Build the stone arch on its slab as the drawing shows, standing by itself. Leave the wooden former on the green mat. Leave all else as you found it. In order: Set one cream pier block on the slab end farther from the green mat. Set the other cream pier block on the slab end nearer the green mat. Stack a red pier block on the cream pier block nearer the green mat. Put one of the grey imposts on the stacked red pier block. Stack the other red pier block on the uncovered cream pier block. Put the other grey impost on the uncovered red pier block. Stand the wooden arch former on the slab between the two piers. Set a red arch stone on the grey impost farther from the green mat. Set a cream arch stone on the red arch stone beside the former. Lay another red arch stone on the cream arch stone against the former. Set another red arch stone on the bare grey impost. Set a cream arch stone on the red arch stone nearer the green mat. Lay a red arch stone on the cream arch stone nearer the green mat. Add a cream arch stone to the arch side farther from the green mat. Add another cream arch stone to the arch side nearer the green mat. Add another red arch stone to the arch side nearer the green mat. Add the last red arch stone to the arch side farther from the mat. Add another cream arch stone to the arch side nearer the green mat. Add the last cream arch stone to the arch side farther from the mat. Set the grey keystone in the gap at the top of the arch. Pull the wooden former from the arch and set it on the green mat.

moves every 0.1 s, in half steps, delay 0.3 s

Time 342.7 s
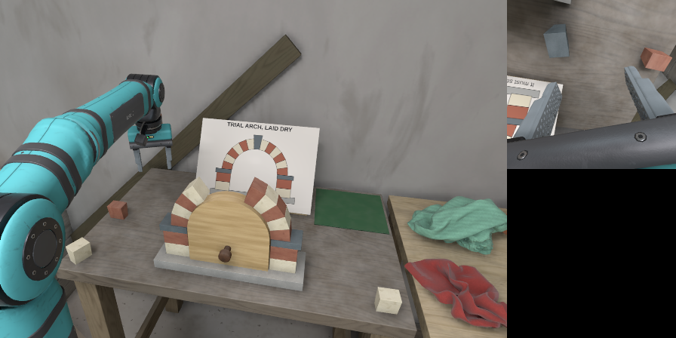C528 R423621467498600510402500480070

R383588544492538501500
R390596542492538502500
R402602536492534502500
R419606529494530502500
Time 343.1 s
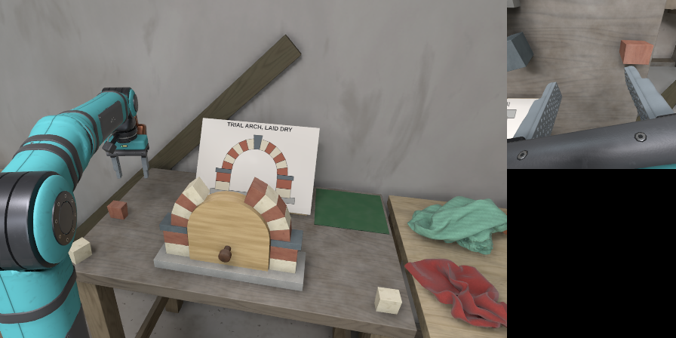C528 R403634474500600504400500500070

R442594520498522502500
R465576511
R482548503500506500500
hold
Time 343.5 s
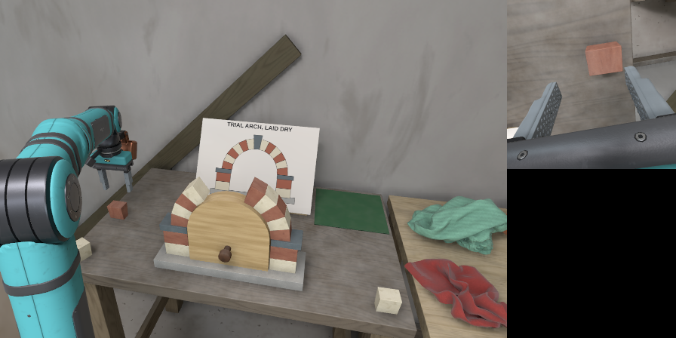C528 R389651480500600500402500518070

R500508500
hold
hold
hold
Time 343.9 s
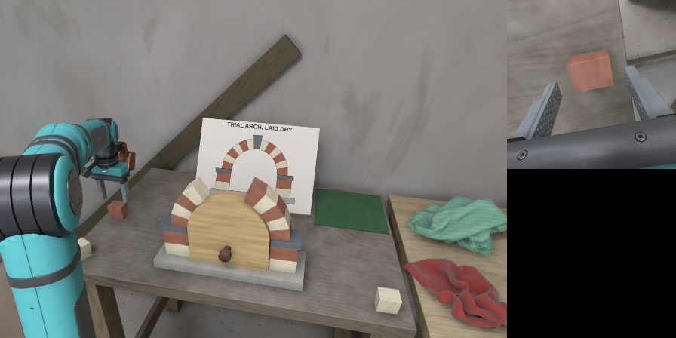C528 R387657481500600500402500521070

hold
hold
R502498498
R504498497
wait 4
R500514498
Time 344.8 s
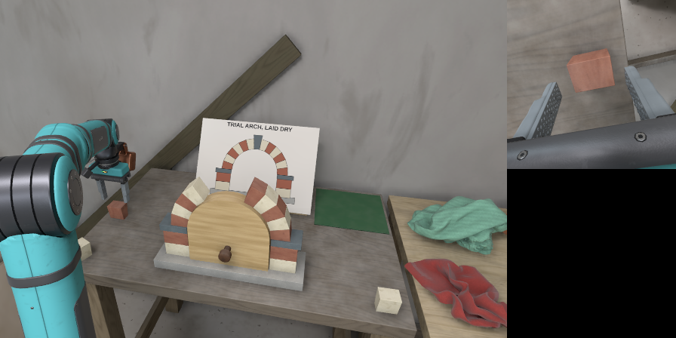C528 R387658481500600500402500520070

R500530498
R500544500
R502548500
R502542498
R502534498
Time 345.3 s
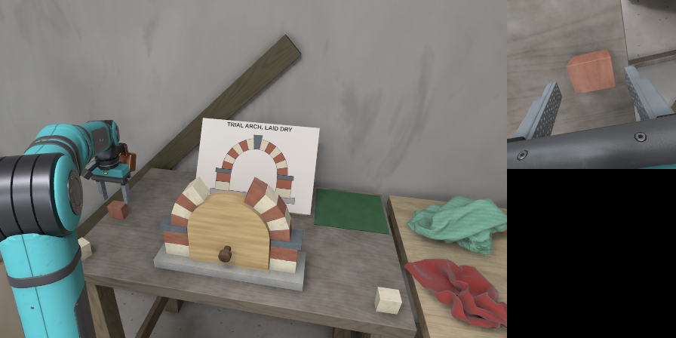C528 R387660481500600500402500520070

R500524498
R500514500500500500471
R500506498
R502502498
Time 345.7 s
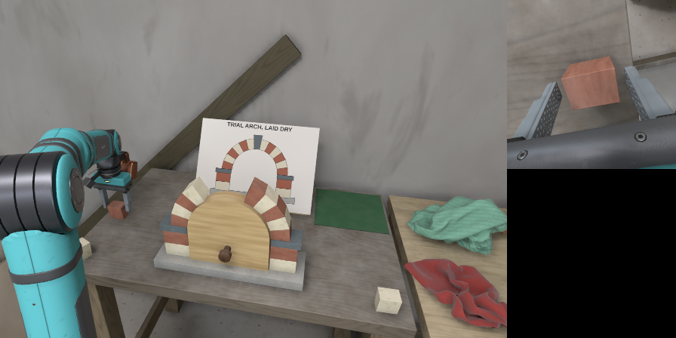C528 R387667481500600500402500520070

hold
R502496498
R502484498
R504464497500502500500
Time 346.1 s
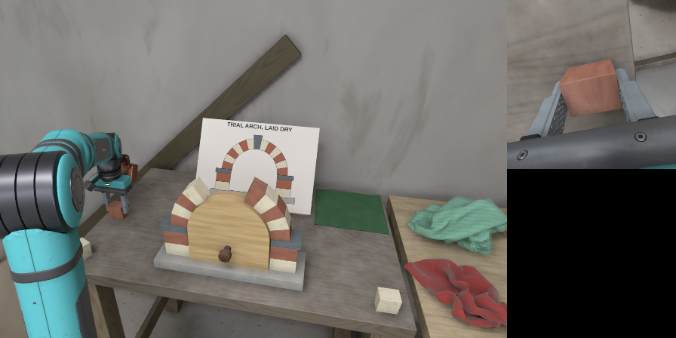C528 R387669481500600500402500520050

R512428491502508502500
R523396485504516501500
R541376473504528499500
R557370465506538499500
R571376457505544496500
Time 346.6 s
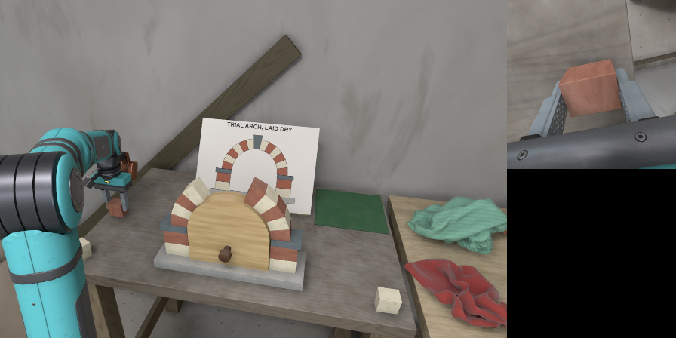C528 R388663480500600500403500522050

R580380451507548495500
R586386446508548494500
R590390444508548494500
R594396442509546492500
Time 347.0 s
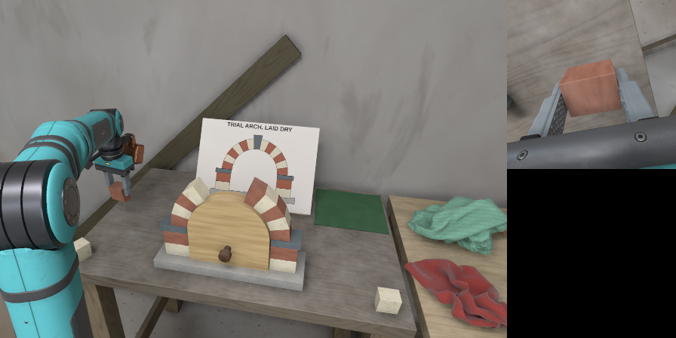C528 R397643475501600503409500542050

R598398441509544492500
R602402438510544490500
R603406435509542489500
R606410434508542486500
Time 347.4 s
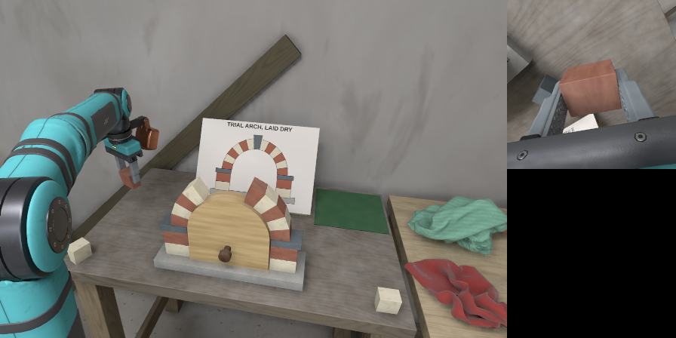C528 R411626466505600507423499564050

R608414433509542484500
R613420431509544482500
R618426429509548480500
R623438425509554477500
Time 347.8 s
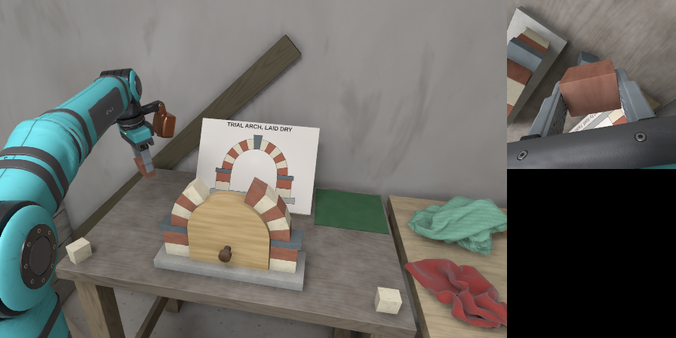C528 R428611457513599510440499580050

R624452423509562475500
R622476424506570472500
R615502427503574472500
R601532437500574473500
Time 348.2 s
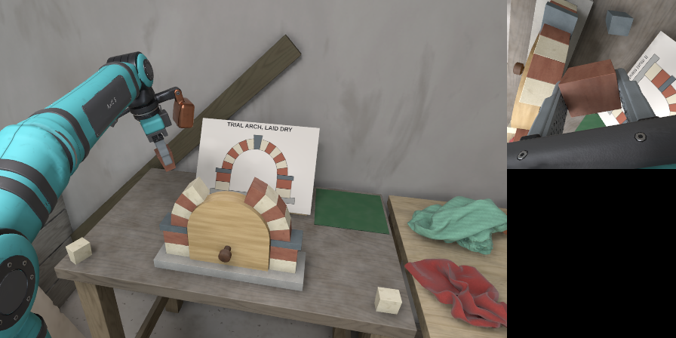C528 R447600445526596510464500593050

R583552448499566478500
R557554465498548482500
R532548479497530488500
R515530490499514494500
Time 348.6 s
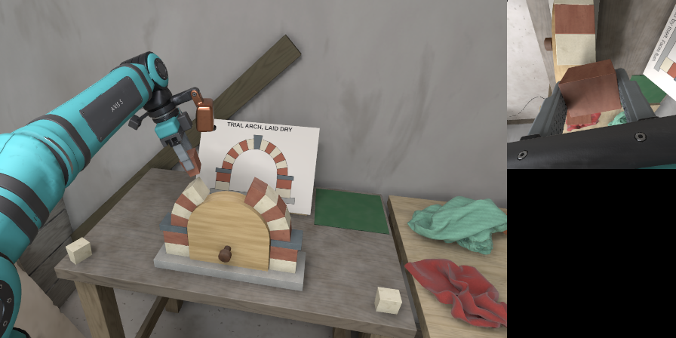C528 R464601434541591499503500600050

hold
hold
hold
hold
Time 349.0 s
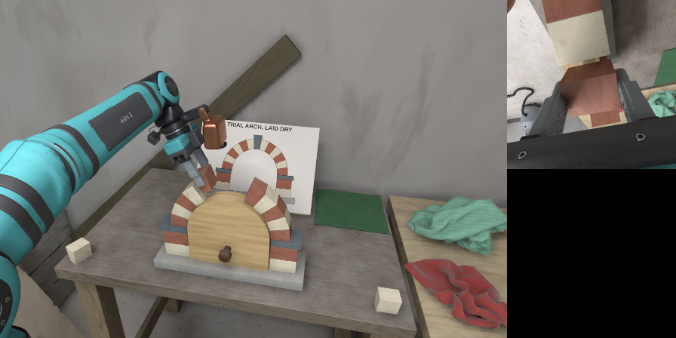C528 R470609431545589490521500598050

hold
hold
R497498497
hold
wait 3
